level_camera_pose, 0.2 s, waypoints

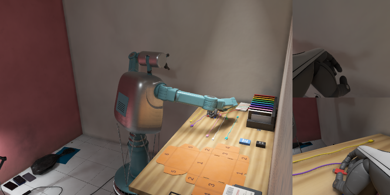R 456 808 1721, -60 79 -11, -18 0 98, 1, tips 19 34 105, 19 58 107, 6 44 70. L 189 520 2195, 60 79 11, 17 0 -98, 5, tips 18 -32 106, 18 -62 108, 6 -43 74. Base. Camera 804, -2 34 94, 100 5 0
R614702680440579489482500598001t500500500i500500500m500500500 L547630799560579511517500402005t500500500i500500500m500500500 B500500500

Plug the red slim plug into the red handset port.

Rt500504498i500496498m500500498 L547630799560579511517500402006t500499501i500499500m500500499
